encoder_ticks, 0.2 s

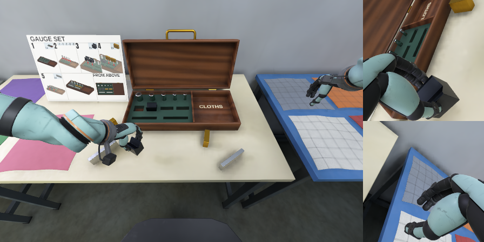R joints 88 100 -84 106 -125 64 -141, 518 -452 183, 1 0 -100, 94 -34 1, 32, tips 13 17 105, 18 62 105, 4 62 105. L joints 117 74 -127 140 45 -43 98, 395 161 93, 0 0 -100, -84 54 0, 31, tips 13 -16 105, 18 -59 106, 4 -60 106. Torso joints 238. Base. Head 0 43. Camera 144 -1 517, 63 0 -77, 0 -100 0
3044,3188,1089,3256,628,2777,439,32,13,17,105,18,62,105,4,62,105,3384,2891,599,3642,2563,1556,3161,31,13,-16,105,18,-59,106,4,-60,106,238,0,0,2048,2047,2538

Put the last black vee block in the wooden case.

3045,3187,1089,3254,628,2777,439,32,13,17,105,18,61,105,4,62,105,3432,2895,609,3597,2673,1578,3089,16,15,-40,99,17,-44,102,4,-51,104,237,0,0,2048,2048,2538
